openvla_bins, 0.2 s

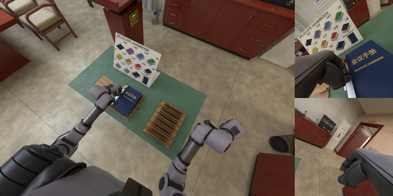R 441 149 570, 37 19 91, 83 -50 -23, 15, tips 15 31 125, 22 61 125, 5 62 125, -12 62 121, -31 63 110. L -224 -37 795, 1 38 92, -43 84 -34, 8, tips 21 -37 123, 22 -59 124, 5 -61 124, -11 -41 61, -27 -38 56. Base. Camera 807, 0 -39 -92

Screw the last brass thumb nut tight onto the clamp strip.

128 128 128 128 128 128 40 128 128 128 128 128 128 128 128 128 128 128 128 128 128 128 128 128 129 128 128 128 48 126 128 128 128 126 128 128 128 129 128 129 130 128 129 130 128 128 128
